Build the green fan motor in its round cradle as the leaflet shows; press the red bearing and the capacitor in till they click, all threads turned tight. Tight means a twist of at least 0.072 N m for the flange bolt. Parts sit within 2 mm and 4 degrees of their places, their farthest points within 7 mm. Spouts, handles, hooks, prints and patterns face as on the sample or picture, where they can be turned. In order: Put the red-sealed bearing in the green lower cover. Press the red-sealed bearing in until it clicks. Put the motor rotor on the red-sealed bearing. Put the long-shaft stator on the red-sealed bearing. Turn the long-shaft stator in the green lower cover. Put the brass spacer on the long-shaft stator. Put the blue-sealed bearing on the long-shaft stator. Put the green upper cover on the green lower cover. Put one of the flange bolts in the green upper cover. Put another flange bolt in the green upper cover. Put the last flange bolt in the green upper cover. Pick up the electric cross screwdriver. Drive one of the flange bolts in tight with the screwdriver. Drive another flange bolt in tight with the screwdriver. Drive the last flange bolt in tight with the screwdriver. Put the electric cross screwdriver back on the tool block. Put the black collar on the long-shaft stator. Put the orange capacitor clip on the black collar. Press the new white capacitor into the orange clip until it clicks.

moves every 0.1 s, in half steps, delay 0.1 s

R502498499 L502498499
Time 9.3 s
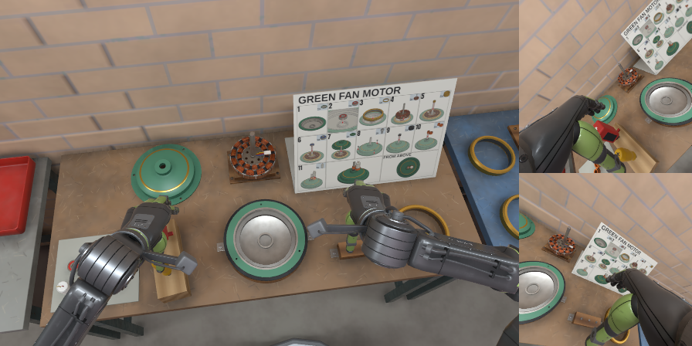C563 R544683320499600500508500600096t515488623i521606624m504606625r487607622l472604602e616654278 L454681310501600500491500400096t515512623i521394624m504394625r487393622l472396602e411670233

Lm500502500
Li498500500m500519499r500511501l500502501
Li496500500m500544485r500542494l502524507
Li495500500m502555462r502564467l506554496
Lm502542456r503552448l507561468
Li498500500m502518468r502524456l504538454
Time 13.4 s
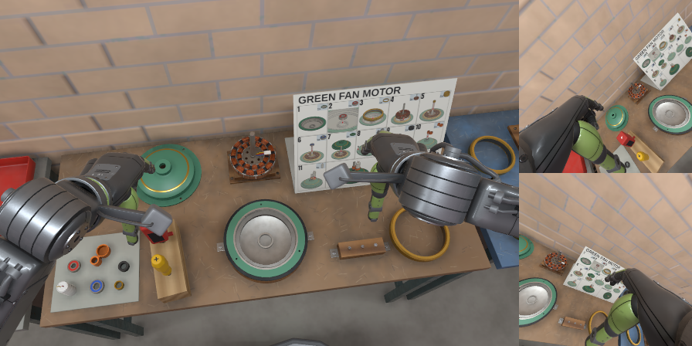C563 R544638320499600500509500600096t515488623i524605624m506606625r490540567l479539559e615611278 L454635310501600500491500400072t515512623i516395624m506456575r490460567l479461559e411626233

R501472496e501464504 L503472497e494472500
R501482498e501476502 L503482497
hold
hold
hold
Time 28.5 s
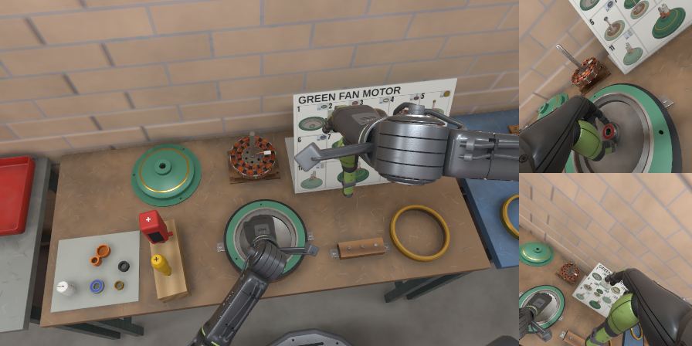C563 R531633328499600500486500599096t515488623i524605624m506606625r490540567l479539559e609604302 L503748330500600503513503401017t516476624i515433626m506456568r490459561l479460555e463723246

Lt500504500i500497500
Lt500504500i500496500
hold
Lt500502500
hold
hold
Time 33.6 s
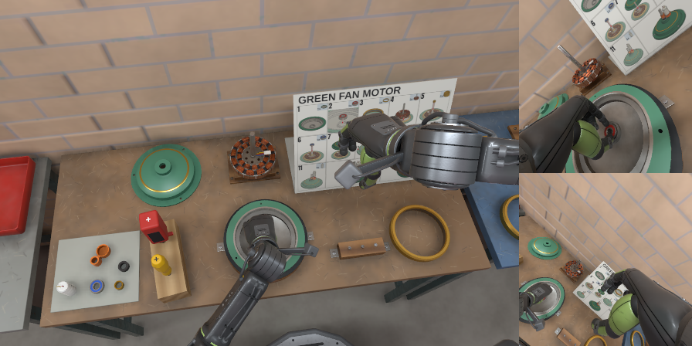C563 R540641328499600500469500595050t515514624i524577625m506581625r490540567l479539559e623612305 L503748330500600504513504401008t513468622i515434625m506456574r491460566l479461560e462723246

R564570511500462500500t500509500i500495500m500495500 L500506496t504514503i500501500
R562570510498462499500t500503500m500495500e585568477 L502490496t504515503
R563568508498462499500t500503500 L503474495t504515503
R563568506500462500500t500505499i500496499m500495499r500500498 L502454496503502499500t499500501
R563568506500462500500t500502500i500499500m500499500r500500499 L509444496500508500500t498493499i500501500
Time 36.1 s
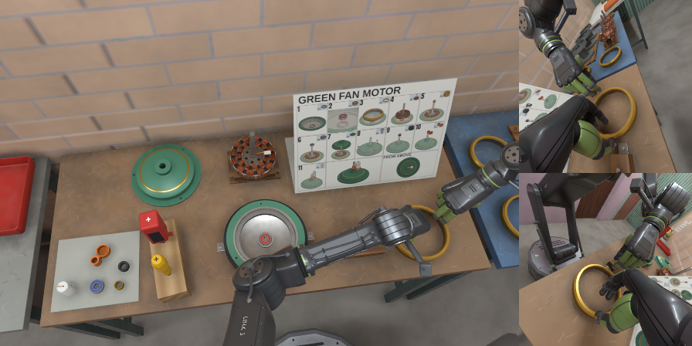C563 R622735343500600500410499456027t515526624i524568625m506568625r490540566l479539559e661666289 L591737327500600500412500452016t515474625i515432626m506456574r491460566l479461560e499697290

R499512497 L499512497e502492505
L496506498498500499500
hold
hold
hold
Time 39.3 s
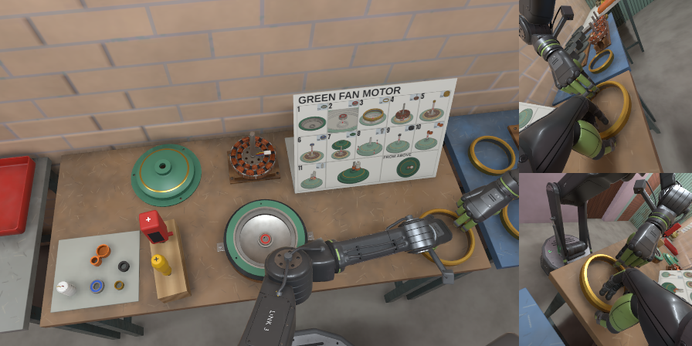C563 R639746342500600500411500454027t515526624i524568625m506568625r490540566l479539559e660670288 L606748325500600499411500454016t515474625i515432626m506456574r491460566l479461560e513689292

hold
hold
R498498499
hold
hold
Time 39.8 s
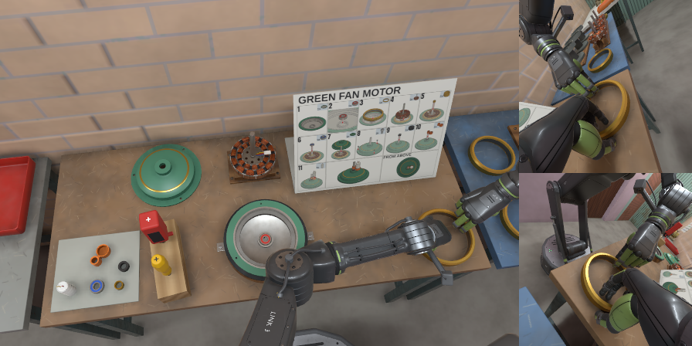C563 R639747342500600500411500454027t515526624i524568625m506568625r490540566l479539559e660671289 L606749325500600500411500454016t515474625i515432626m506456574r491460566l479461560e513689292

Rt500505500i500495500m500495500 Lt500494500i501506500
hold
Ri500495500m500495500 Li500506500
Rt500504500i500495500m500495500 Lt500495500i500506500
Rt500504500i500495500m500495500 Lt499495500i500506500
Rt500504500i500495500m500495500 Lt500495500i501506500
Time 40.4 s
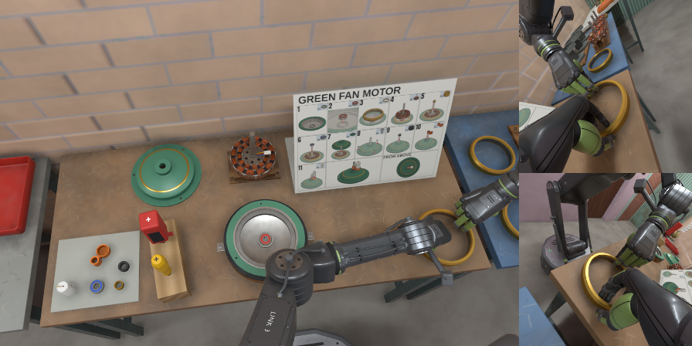C563 R639747342500600500411500454016t515531624i524562626m506562626r490540566l479539559e660671289 L606749325500600500411500454006t515468625i515439626m506456574r491460566l479461560e513689292

Rt500504500i500494500m500494500 Lt500499500i501506500
R499496497t500504500i500499499m500500499 Lt500497499i500503499
Rt500503499i499497499m500497498 Lt501489496i502510496m500500499r500500499l500500499
Rt501511496i498494497m500494496r500501498l500501498 Lt502481493i503517492m500500497r500500497l500500497
Rt502518493i498489496m500489495r500500497l500500497 Lt502477491i504521490
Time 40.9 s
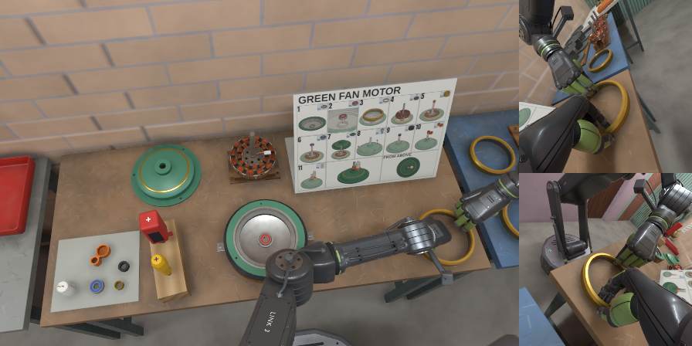C563 R639747342500600500411500454009t515535625i524559626m506559626r490540566l479539559e660671289 L606749325500600500411500454001t515465625i516443626m506456574r491460566l479461560e513689292

Rt502520492i498488496m499488495l501500497 Lm500500497r500500497l501500497
Rr500500497l501501498 Lt502479492m500500497r500500497l501499497
Rr500500497l501501498 Lm500500497
Rl500500498 Lm500500497r499500497l500500498
Rm500490495r500500497l500500498 Lm500500497r499500497l500500498
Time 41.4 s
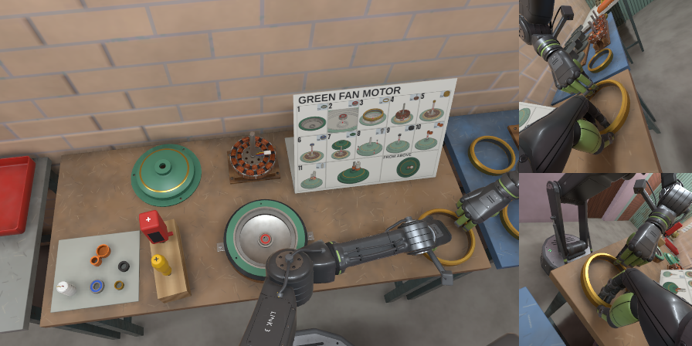C563 R639747342500600500411500454006t515536624i524557625m506557625r490540562l479540556e660671289 L606749325500600500411500454000t515464624i516444625m506456569r491460561l479460555e513690292

hold
Rr500501497l500501498 Lm500500497r500499498l500499498
hold
hold
R499488497r500501498l500501498 L497488496m500499498r500499499l500499499
R499476497 L497476496
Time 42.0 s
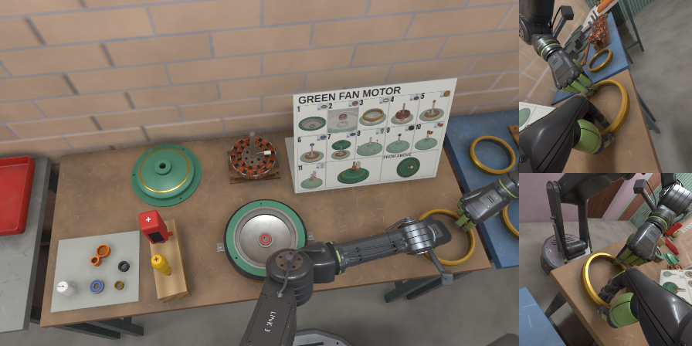C563 R639747342500600500411500454006t515536624i524557626m507557625r490541558l479541552e660671289 L606749325500600500411500454000t515464624i516444625m507456565r490459558l479459552e513690292

R498462499 L496462498
R495452497r499502499 L495452497i504521491m500500499r500499499
R484438496 L484438496e484472518
R470432498500498500500 L469432495e467468524
R440452498500496500500 L439454495502498501500e442484520
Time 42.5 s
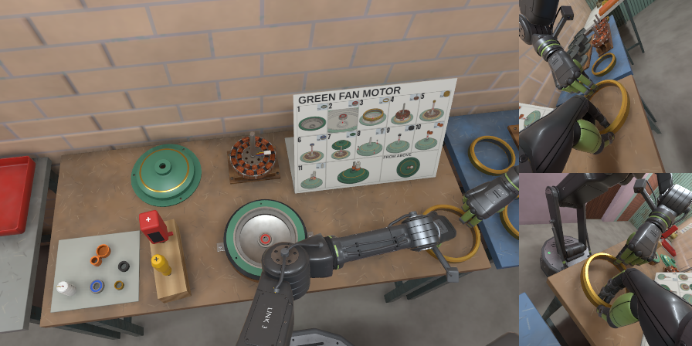C563 R638737342500600500411500454006t515536624i524557626m507557625r490543556l478542551e662667286 L605739325500600500411500454000t515464624i516444625m507455563r490458556l478458551e510686294

R414478496500496500500 L415480494500496500500e419500512
R403492496500496500500 L402494494500496500500e411508506
R400496497500496500500e479504527 L402496494500496500500e410504500
R403498496500496500500e475502530 L404498493
R403498496 L404498493499496502500
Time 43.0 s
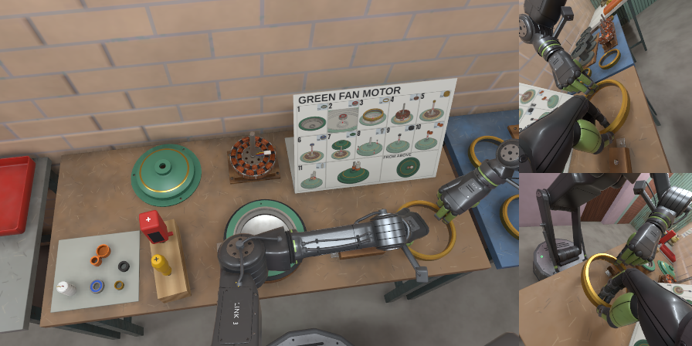C563 R617731342500600500413500451006t516536624i524557626m507557625r490543556l478542551e660665290 L584734324501600500413501451000t515463624i516443626m507455563r490458556l478458551e488685297

R403498496502496501500 L404498493499496502500
R402498498502496501500 L404498493500496500500
R402498498500496500500 L404500493500496500500
R401498495500496500500e450508539 L404498493499496502500e418486471
R403498496500496500500e447506540 L404498493e420482467
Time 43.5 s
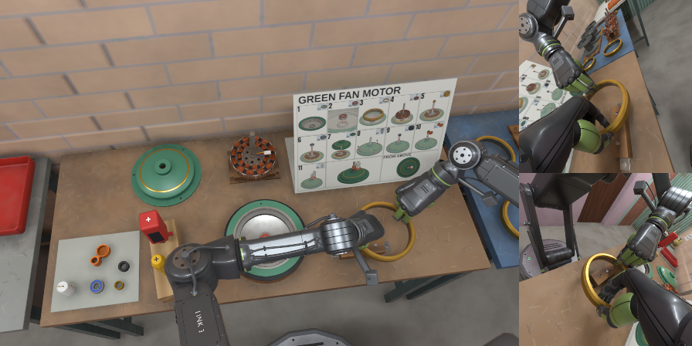C563 R591732342500600500415500448006t516536624i524557626m507557625r490543556l478542551e651668298 L559734322501600500415501448000t515463624i516443626m507455563r490458556l478458551e464685292

R402498498502496501500e443508540 L404498493500496500500e421482461
R402500498502496501500e440510536 L404500493
R402496498502496501500e433508537 L404498493499496502500
R403498496500496500500e427508536 L404498493499496502500
R402498498500496500500e425508531 L404498493
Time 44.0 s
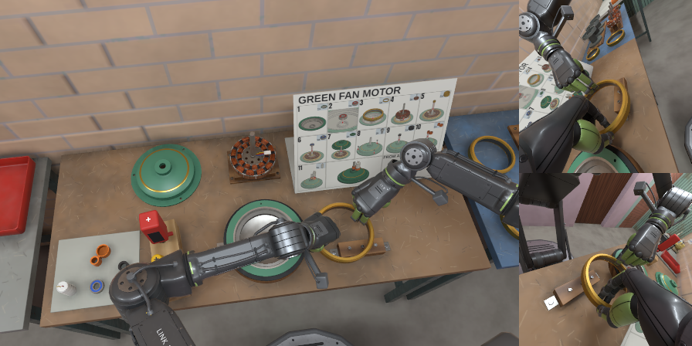C563 R564732341500600500417500445006t516536624i524557626m507557625r490543556l478542551e636670308 L533734321500600500417501445000t515463624i516443626m507455563r490458556l478458551e442681280

R402498498502496501500e422506529 L404498493500496500500
R403498496502496501500 L405498491
R404498497501496498500 L407498492499496502500
R406498498500496500500 L409498493
R415498498502496501500 L418498493497498501500
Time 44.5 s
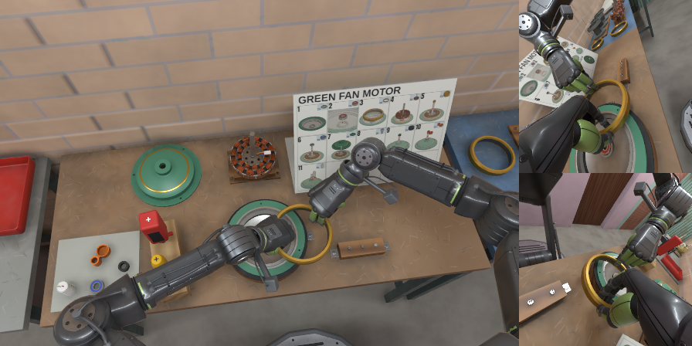C563 R538732341500600499419500442006t516536624i524558626m507557625r490543556l478542551e615671315 L507735319501600501419501442000t515463624i516443626m507455563r490458556l478458551e426674264

R427498498e425500506 L430498495
R445498498502498501500e440496502 L448498495499498502500
R462496498 L463496497
R476496499 L477496497500498500500
R485496499 L486496497
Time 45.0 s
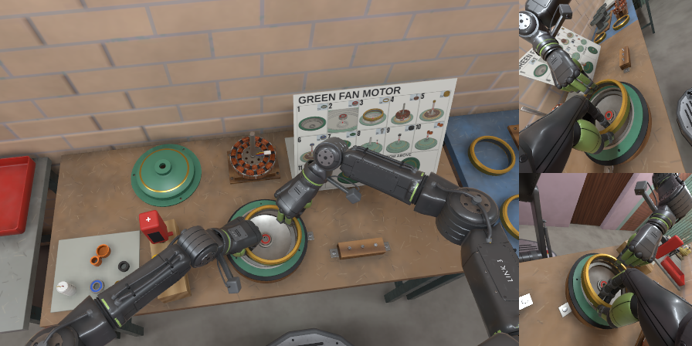C563 R519733340500600500420500440006t516536624i524557626m507557625r490543556l478542551e597672317 L489735318500600500420500440000t515463624i516443626m507455563r490458556l478458551e419669253

R494496499500498500500
L499496497
hold
hold
R502508501 L502506501
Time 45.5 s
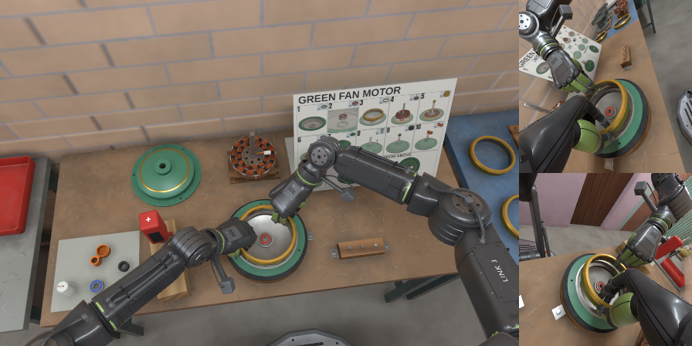C563 R517733341500600499421500439006t516536624i524557626m507557625r490543556l478542551e594672317 L487735318501600500420501439000t515463624i516443626m507455563r490458556l478458551e418669251

R501518503 L501514503
R502518501 L502514501
R503512499 L503510499
R503508499 L503506499
R501506498 L501506498
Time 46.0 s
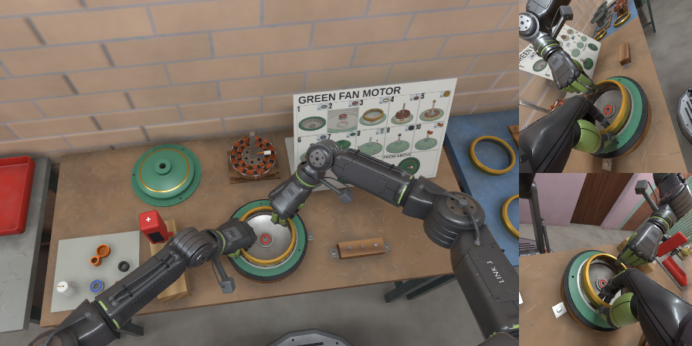C563 R517737341500600499421500439006t516536624i524557626m507557625r490543556l478542551e593674316 L487739319501600500420500439000t515463624i516443626m507455563r490458556l478458551e419670252

R502506496 L501506498
R502506496 L502506496t502481493i504523490r499499499
hold
hold
R504496497
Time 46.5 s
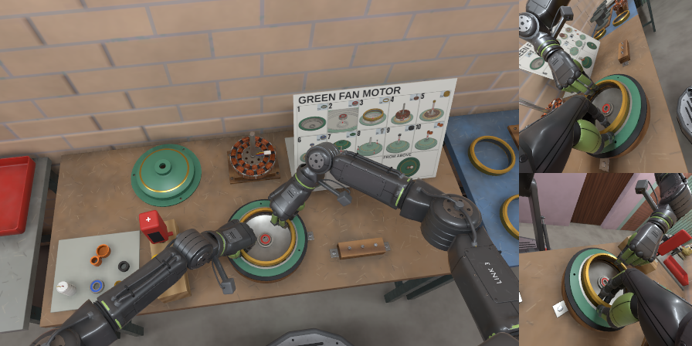C563 R516740342500600499421500439006t516536624i524557626m507557625r490543556l478542551e592676315 L487741319501600500421500439000t516463624i517443626m507455563r490457556l478458551e419671252

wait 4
R503498499t500510497i499495498m499495498 L503498499t500490497i500512496
Rt500499500i500499500m500499500 Lt500501500i500501500
R502496496t500498500i500502500m500502500 Lt500502500i500498500
Rt500496500i500504500m500504500 Lt500504500i501496500
Rt500491499i500511499m500511499r500499502l500499501 Lt500510500i500490499m500500502r500501502l500501502
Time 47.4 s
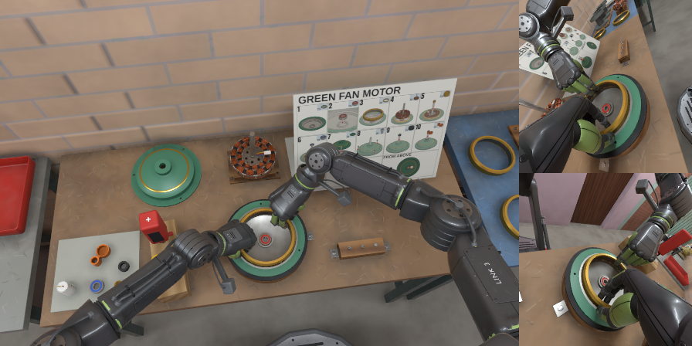C563 R516740341500600499421500439009t515534624i524558626m507558626r490543556l478542551e592676315 L487741319500600500421500439002t516465625i517442626m507455563r490457556l478458551e419671252

Rt500491500r501497503l501498505 Li499489499m500503504r500502506l500500503
Rt500494500i500506500m500506500r500498506l500499504 Lt499506500i498493500m500502507l500501504
Rr500499504l501498504 Li498498500m500501508r501502504
Rl501499504 Lr500500504l501503504
Rr500500502l501499504 Lm500500502r500500504l501502503
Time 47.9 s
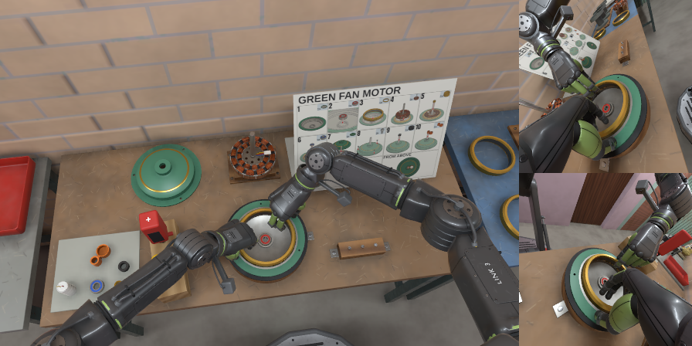C563 R516740341500600500421500439028t515525624i524569626m507568625r490540561l478540555e592676315 L487741319500600500420500439015t515474625i515431626m507457569r490460561l478459555e419671253

Rr500500502l500501503 Lm500500502l501501503
Rr500500502l500500502 Lr500500502
Rr500500502 Ll500500501
Rr500500502 Lm499499501l500500501
R503488499r500500502 L502488496
R503470499 L502470496
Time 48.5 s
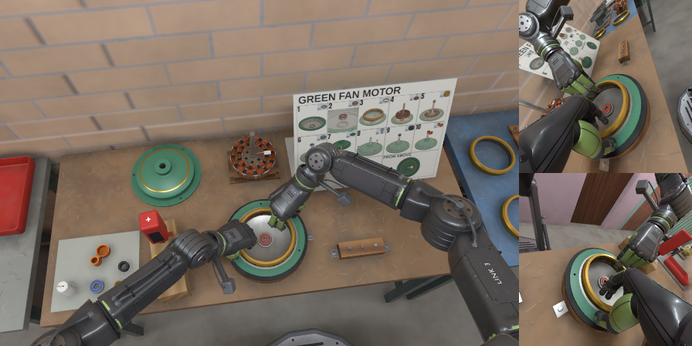C563 R516740341500600499421500439028t515525624i524568626m507568625r490540565l478539560e592676315 L487741319500600500420500439016t515475625i515431626m506457573r490460566l478461559e419671253

R501460498500504500500 L502454510500496500500m500500501
R497462496496512498500 L500448530496490498500
R494466495493522496500e508478506 L501448555494484495500
R489468492491530495500 L501448580492478494500e521488554
R484470492489534494500 L503448594490476493500e529488565
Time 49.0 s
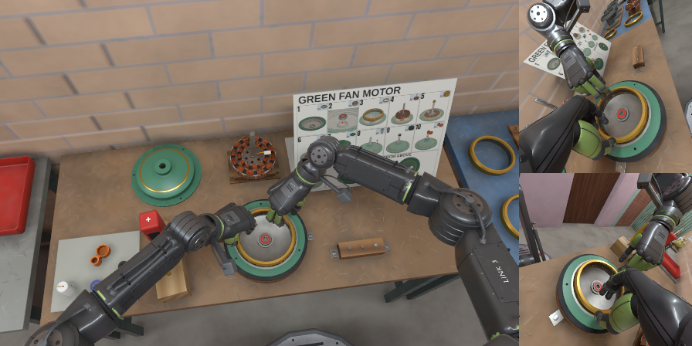C563 R515731341502600496414500449028t515525624i524568626m507568625r490540566l478539560e594672317 L487729328504600497426501433016t515475625i515431626m506457574r490460566l478461560e420669255

R483470489489536494500 L503448598491474491500e534490565
R483468489489536494500 L500448599491472491500
R484470487488536496500 L501448598493474492500
R487468486488534498500 L503450598496474491500
R490468488488534498500 L503452598494474490500
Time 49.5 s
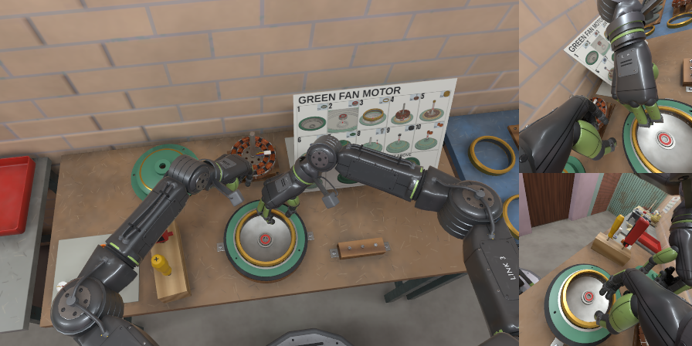C563 R510723338503599484402500480028t515525624i524568626m507568625r490540566l478539560e597667318 L487716355514599491444500417016t515475625i515431626m506457574r490460566l478461560e429666273

R492466489487536500500 L503452598494474490500
R496464491487536500500 L503452598497474489500
R501464494487536500500e523472503 L503458594497474489500e574476561
R505464494487536502500 L502464587497476492500
R511464497487536502500 L504476570498482495500
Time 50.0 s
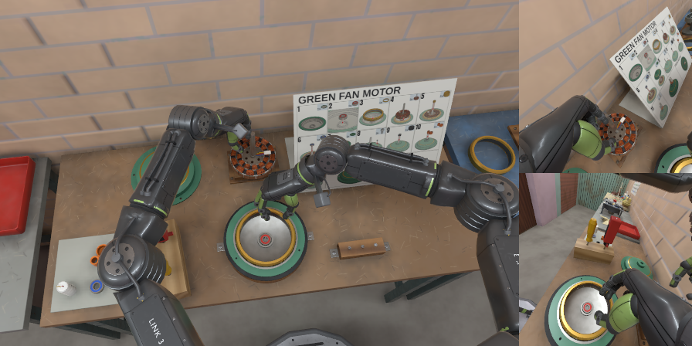C563 R508714335496596472401500513028t515525624i524568626m507568625r490540566l478539560e603661319 L487704382527596490466500406016t515475625i515431626m506457574r490460566l478461560e446661290

R517466502487536502500 L507494542500488496500
R521468507487534502500 L508508520501492498500
R522470509488534505500 L504514505
R523474512488536505500 L504510497
R526478516488536505500e537478494 L503504495
